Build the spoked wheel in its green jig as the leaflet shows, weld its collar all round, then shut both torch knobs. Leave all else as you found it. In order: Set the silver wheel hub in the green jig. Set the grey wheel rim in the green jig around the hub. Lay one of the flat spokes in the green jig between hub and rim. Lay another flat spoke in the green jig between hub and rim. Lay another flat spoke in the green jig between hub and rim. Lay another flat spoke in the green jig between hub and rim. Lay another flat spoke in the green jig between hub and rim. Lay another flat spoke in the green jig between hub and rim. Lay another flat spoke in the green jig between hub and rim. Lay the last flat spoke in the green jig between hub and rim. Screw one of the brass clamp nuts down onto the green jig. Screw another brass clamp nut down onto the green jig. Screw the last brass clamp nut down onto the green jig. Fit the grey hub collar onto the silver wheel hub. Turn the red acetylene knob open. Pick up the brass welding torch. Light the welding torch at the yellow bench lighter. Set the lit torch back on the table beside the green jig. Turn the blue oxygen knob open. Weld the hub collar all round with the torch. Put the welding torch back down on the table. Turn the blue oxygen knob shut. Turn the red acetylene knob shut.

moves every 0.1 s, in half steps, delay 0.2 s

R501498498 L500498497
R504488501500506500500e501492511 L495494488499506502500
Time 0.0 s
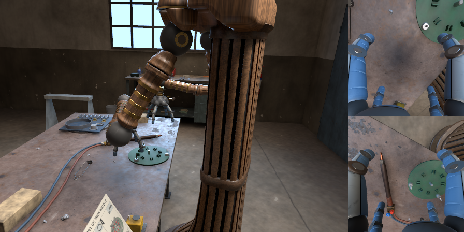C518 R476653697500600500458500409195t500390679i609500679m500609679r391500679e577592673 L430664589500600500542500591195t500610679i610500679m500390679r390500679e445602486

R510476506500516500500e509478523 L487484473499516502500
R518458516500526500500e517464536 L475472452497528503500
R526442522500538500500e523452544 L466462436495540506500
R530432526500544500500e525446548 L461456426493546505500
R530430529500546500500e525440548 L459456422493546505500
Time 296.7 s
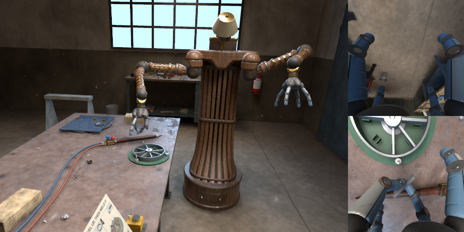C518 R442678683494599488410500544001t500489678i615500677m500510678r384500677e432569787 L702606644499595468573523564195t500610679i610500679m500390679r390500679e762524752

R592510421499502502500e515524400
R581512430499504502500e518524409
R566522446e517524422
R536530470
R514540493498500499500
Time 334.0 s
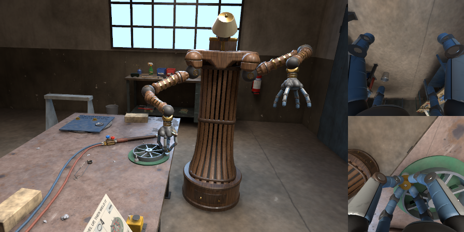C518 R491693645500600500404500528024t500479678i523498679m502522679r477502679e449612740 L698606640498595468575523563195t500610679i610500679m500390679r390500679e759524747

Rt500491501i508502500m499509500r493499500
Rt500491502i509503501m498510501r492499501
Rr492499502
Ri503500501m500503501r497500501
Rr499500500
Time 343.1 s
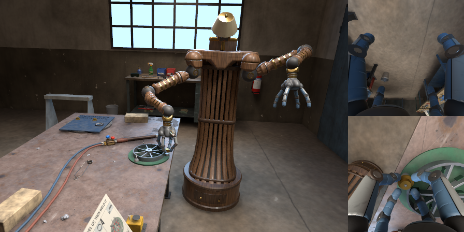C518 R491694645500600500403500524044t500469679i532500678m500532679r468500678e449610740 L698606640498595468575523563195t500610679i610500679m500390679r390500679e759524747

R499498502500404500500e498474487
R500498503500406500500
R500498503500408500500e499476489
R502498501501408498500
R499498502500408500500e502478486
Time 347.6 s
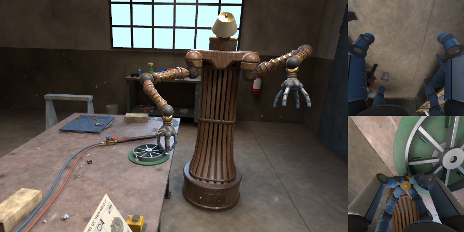C518 R491693645501600500484500599024t500480679i522502679m498523679r476498679e447585732 L698606640498595468575523563195t500610679i610500679m500390679r390500679e759524747

R500500503500592500500e503508497
R500500503499594502500
R500500503499594502500
R499500502500592500500e504510495
R499500502500592500500
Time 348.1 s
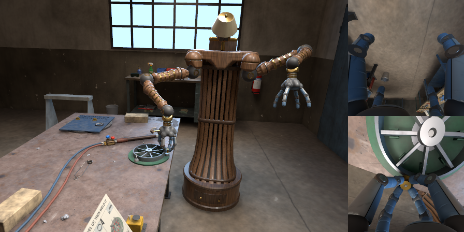C518 R491693645500600500552500585024t500480679i522502679m498523679r476498679e447586732 L698606640498595468575523563195t500610679i610500679m500390679r390500679e759524747

R500500500500592503500
R500500500502592501500e505512494
R499500502500592500500
R499500502499594502500
R499500502502594501500e504516498
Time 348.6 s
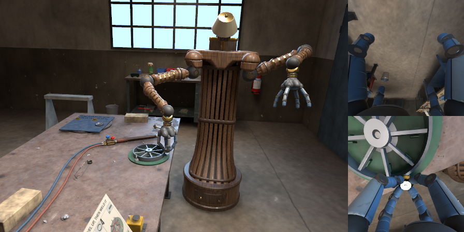C518 R492693645500600500599500513024t500480679i522502679m498523679r476499679e447589733 L698606640498595468575523563195t500610679i610500679m500390679r390500679e759524747

R497500500502592501500
R497500500502592501500e504514498
R497500500500592500500
R497500500502592501500e505516497
R497500500502594501500
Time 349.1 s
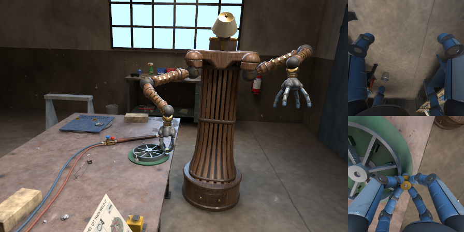C518 R492694645500600500572500430024t500480679i522502679m498523679r476499679e447594735 L698606640498595468575523563195t500610679i610500679m500390679r390500679e759524747

R497500500500594500500e504516498
R496500502500592500500
R496500502501592498500e504520501
R496500502501594498500
R496500502500594500500e506520500
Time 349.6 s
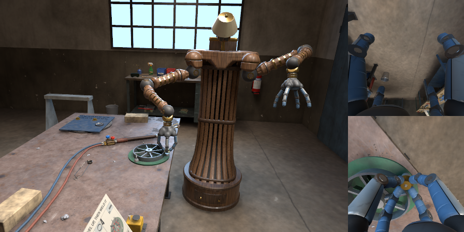C518 R492694645500600500482500402024t500480679i522502679m498523679r476499679e447599736 L698606640498595468575523563195t500610679i610500679m500390679r390500679e759524747

R496500502500592500500
R497500503501592498500e506524502
R497500503501594498500
R497500503500594500500e506528505
R497500503500596500500e506526505
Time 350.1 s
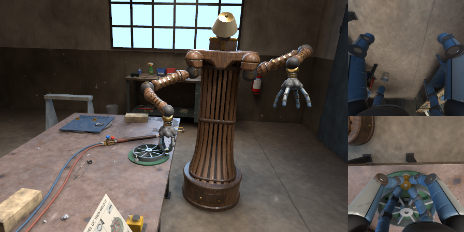C518 R492694645500600500416500445024t500480679i522502679m498523679r476499679e448604738 L698606640498595468575523563195t500610679i610500679m500390679r390500679e759524747

R497500503500598500500
R497500503498596499500e508530507
R497500503498574499500t500514492i481498489m502480488r520502488
R497500503500536500500t500504496i492498494m502491494r510502494
Rt500493499i504498499m502503499r497502499
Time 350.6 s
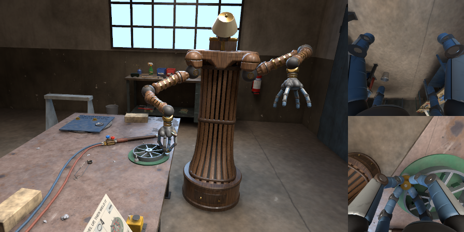C518 R492694645500600500408500540024t500480679i522502679m498523679r476498679e450612740 L698606640498595468575523563195t500610679i610500679m500390679r390500679e759524747

Rt500489500i509499500m502508500r493502500
R500498503498498499500t500489501i510499501m502510501r492502501
R500498503t500494501i507500501m501507501
Rr498500500
Rt500501500i500500501
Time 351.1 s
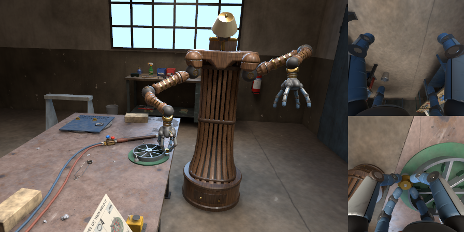C518 R491694645500600500412500548040t500470679i529500678m500529678r471500679e450613740 L698606640498595468575523563195t500610679i610500679m500390679r390500679e759524747

R499500502500478500500i499500500
R499500502500440500500e497480492
R500498503500414500500
R500496500500404500500e496472489
R502498501500404500500e498472487
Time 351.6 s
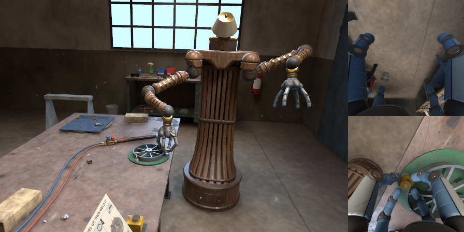C518 R491694645500600500404500528043t500469679i531500679m501532679r469500679e449611740 L698606640498595468575523563195t500610679i610500679m500390679r390500679e759524747

R499498502500406500500
R499500502500406500500e498476490
R499498502500406500500
R500498503501408498500e500476487
R500498503501408498500
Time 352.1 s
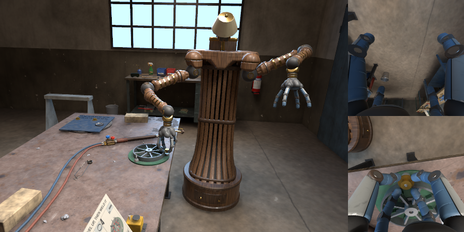C518 R491694645500600500419500441043t500469679i531500679m501532679r469500679e448604738 L698606640498595468575523563195t500610679i610500679m500390679r390500679e759524747

R499498502498408499500
R499498502500408500500e502482489
R499498502500408500500
R500498500500408500500e503480487
R499500502500408500500
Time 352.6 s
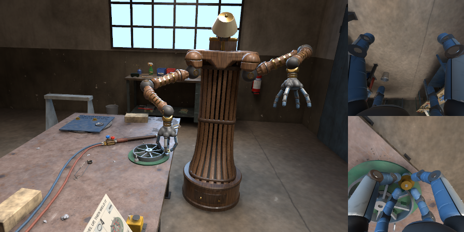C518 R492694645500600500505500400043t500469679i531500679m501532679r469500679e447597735 L698606640498595468575523563195t500610679i610500679m500390679r390500679e759524747

R500498503500406500500e502484491
R500498503500406500500
R499498502500408500500e502484491
R500500503500408500500
R502498501500408500500
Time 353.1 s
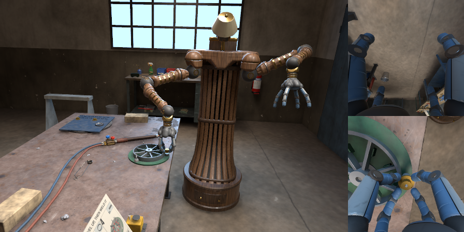C518 R491694645500600500576500435043t500469679i531500679m501532679r469500679e447593734 L698606640498595468575523563195t500610679i610500679m500390679r390500679e759524747

R500498503500408500500e502488494
R499498502500408500500
R499498502500408500500e504486490
R499498502500408500500
R499498502500408500500e502490494
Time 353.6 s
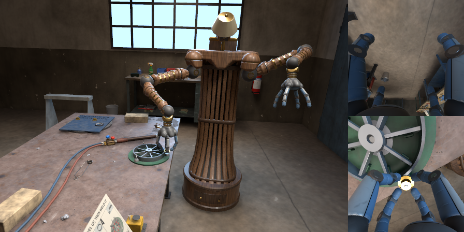C518 R492694645500600500598500518043t500469679i531500679m501532679r469500679e447589733 L698606640498595468575523563195t500610679i610500679m500390679r390500679e759523747

R500498503498408499500
R500498503498408499500e504494493
R500500503500418500500
R499498502500454500500
hold
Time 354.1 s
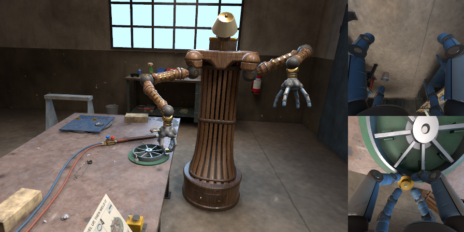C518 R492694645500600500547500588043t500469679i531500679m501532679r469500679e447586732 L698606640498595468575523563195t500610679i610500679m500390679r390500679e759524747

hold
Rt500501500i499500500m499499500r501500500
Rt500505500i495500500m499495500r505500500
Rt500505500
Rt500505500i495500500m500495500r505500500
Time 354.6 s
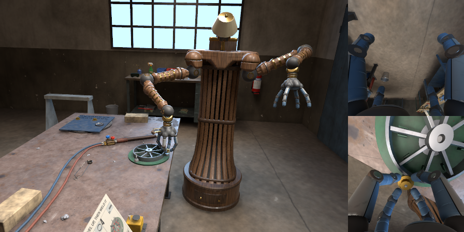C518 R491694645500600500529500596042t500469679i531500679m500531679r469500679e447586732 L698606640498595468575523563195t500610679i610500679m500390679r390500679e759524747

Rt500505500i495500500m500495500r505500500
Rt500505500i495500500m500495500r505500500
Rt500505500i495500500m500495500r502500500
Rt500505500i499500500m500499500r500500499
Rt500507496i489500494m500489494r512500494
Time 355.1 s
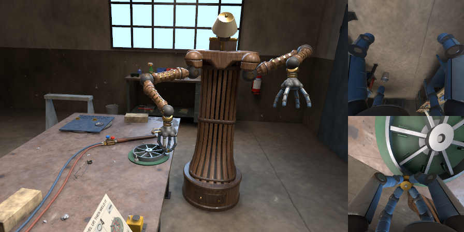C518 R492694645500600500529500596028t500478679i524500679m500525679r475500680e447586732 L698606640498595468575523563195t500610679i610500679m500390679r390500679e759524747

Rt500516490i475500485m500475485r526500485
Rt500525483i463500474m500462474r538500475
R500500503500528500500t500525483i462501473m499461473r539499473
R499500502500566500500r538496474e503504497
R499500502499588502500
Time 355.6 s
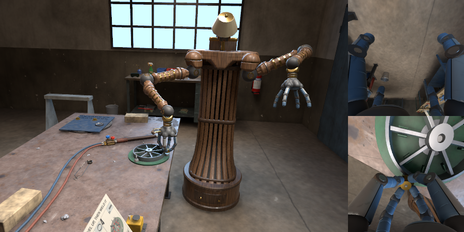C518 R492694645500600500532500595024t500480678i523496679m504523679r477504679e447586732 L698606640498595468575523563195t500610679i610500679m500390679r390500679e759524747

R499500502499592502500
R497500503498592499500e499514504
R497500503500592500500
R499500502499594502500e502514501
R500500503499594502500
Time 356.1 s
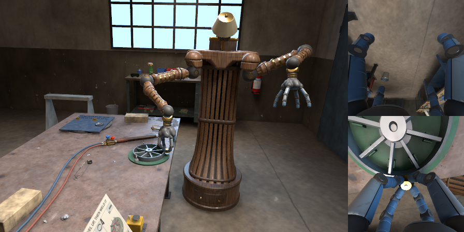C518 R492694645501600500592499540024t500480678i523496679m504524679r477504679e447588733 L698606640498595468575523563195t500610679i610500679m500390679r390500679e759524747

R499500502500592500500e502512501
R499500502500592500500
R499500502500592503500e503514500
R499500502500592503500
R499500502500592500500e503514500
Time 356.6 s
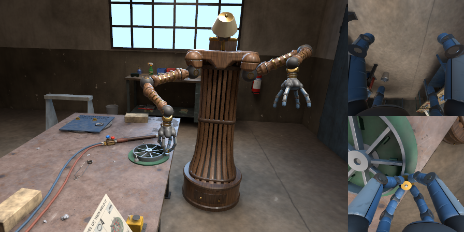C518 R492694645501600500588500453024t500480678i523496679m504524679r477504679e447592734 L698606640498595468575523563195t500610679i610500679m500390679r390500679e759524747

R499500502500592500500
R499500502502592501500e505516497
R499500502502594501500
R499500502502594501500e505516497
R499500502500594500500
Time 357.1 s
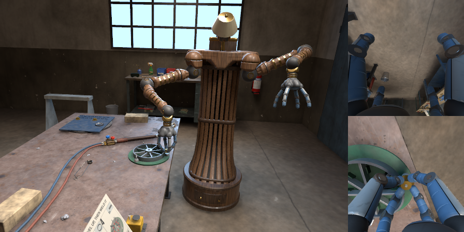C518 R492694645500600500519500402024t500480678i523496679m504523679r477504679e447596735 L698606640498595468575523563195t500610679i610500679m500390679r390500679e759524747

R499500502500592500500e504520501
R499500502500590500500
R499500502502564501500
R499500502501526498500
R499500502501506498500
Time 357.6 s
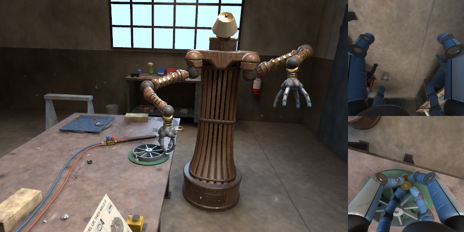C518 R492694645500600500438500422024t500480678i523496679m504523679r477504679e447601737 L698606640498595468575523563195t500610679i610500679m500390679r390500679e759524747

hold
hold
R499500502500528500500e503502497
R499500502500568500500
R499500502501574498500e506518500
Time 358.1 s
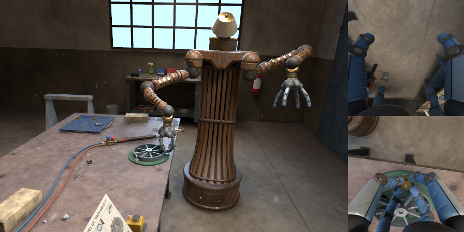C518 R492694645500600500431500428024t500480678i523496679m504523679r477504679e448602737 L698606640498595468575523563195t500610679i610500679m500390679r390500679e759524747

R499500502501542498500
hold
R499500502
hold
R499500502500518500500
R499500502500556500500
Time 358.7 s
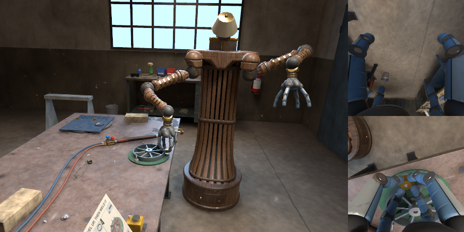C518 R492694645500600500409500459024t500479678i523493679m507523679r477507679e448605738 L698606640498595468575523563195t500610679i610500679m500390679r390500679e759524747

R497500500500582500500e508522499
R497498500500560500500
R496498502500524500500
hold
R497498503500502500500
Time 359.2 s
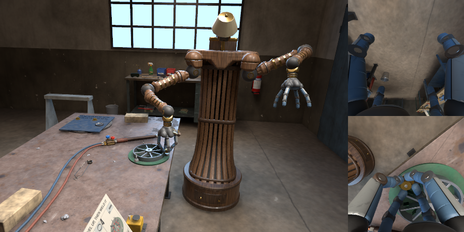C518 R492694645500600500400500500023t500479678i520486677m514521678r479515677e449608739 L698606640498595468575523563195t500610679i610500679m500390679r390500679e759524747

Rt500525484i466509476m491465476r535490476
Rt500518488i473509481m491472481r528490481
Rt500503496i491508493m491490493r510491493
Rt500491500i507508500m491507500r493491500
Rt500489501i512509502m491511502r488491502
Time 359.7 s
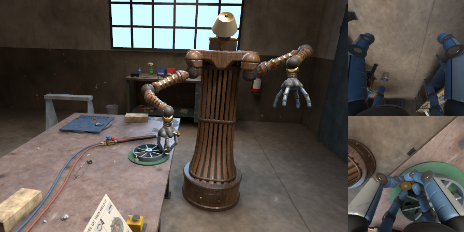C518 R492694645500600500400500503022t500479678i520486677m515521677r479515677e449608739 L698606640498595468575523563195t500610679i610500679m500390679r390500679e759524747

Rt500488502i513510503m491513503r488490503
Rt500495501i508511502m490508502r492490502
Ri502507501m493503501r498493501
R500498500t500502500i499503500m497499500r501497500
hold
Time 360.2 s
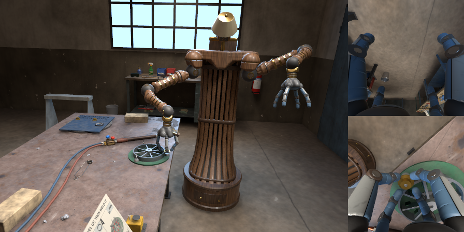C518 R491694645500600500400500503047t500467679i533499679m501533679r467501679e449608739 L698606640498595468575523563195t500610679i610500679m500390679r390500679e759524747

Rt500501500
hold
hold
R500484503
R499466502
R499446502e494474495
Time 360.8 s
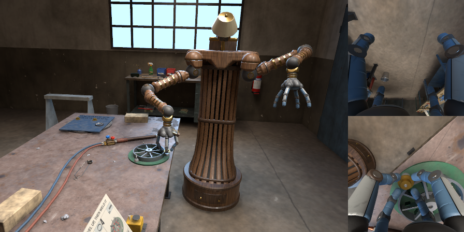C518 R491694645500600500400500503044t500468679i532500679m500532679r468500679e449608739 L698606640498595468575523563195t500610679i610500679m500390679r390500679e759524747

R500430503e491464495
R500422503e491462495
R500426503e494462492
R499444502
R499464502
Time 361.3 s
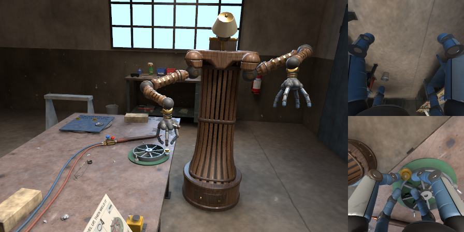C518 R492679645500600499400500503044t500468679i532500679m500532679r468500679e446601739 L698606640498595468575523563195t500610679i610500679m500390679r390500679e759524747

R499482502
hold
hold
hold
hold
hold
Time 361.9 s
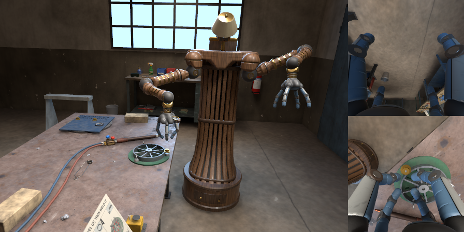C518 R491670645500600500400500503044t500468679i532500679m500532679r468500679e445596739 L698606640498595468575523563195t500610679i610500679m500390679r390500679e759524747

R502500501
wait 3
B498500500
B492498501
B484496503
B476494504
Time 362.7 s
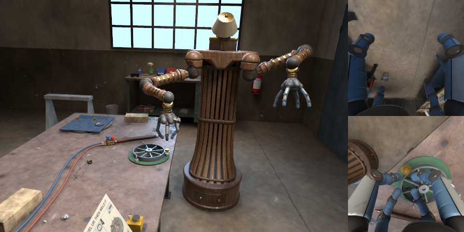C518 R492670645500600500400500503044t500468679i532500679m500532679r468500679e445596739 L698606640498595468575523563195t500610679i610500679m500390679r390500679e759524748

B469492505
B461490506
B455489508
B449487508
B444486509
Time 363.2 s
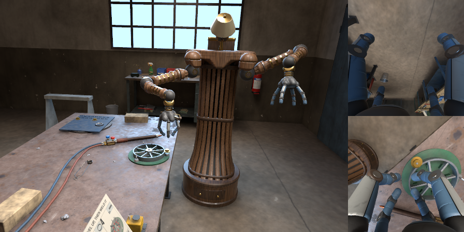C518 R494670660500600500400500501044t500468679i532500679m500532679r468500679e445596751 L700606660499595468573523564195t500610679i610500679m500390679r390500679e759524766

B440485510
B437484511
B435483511
B434483511
B433483511
